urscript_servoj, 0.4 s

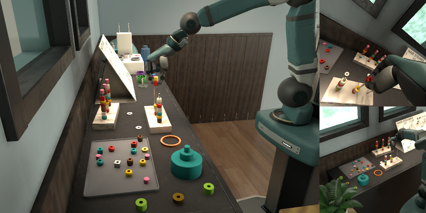R joints 24 2 111 30 10, 532 -188 171, 6 8 -99, 85 -53 0, 4, tips 15 33 124, 16 59 125, 7 45 63. Torso joints 477. Base. Camera 802 690 454, -28 -88 -39, -95 31 0
servoj([0.4203, 0.0323, 1.9347, 0.5174, 0.1692])
rq_move(245)
set_thumb([0.015, 0.033, 0.124])
set_index([0.016, 0.059, 0.125])
set_middle([0.007, 0.045, 0.063])
set_torso([0.477])
set_base([0.000, 0.000, 0.0000])

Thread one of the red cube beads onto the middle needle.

servoj([0.4229, 0.0365, 1.9503, 0.4975, 0.1661])
rq_move(255)
set_thumb([0.016, 0.043, 0.121])
set_index([0.018, 0.050, 0.122])
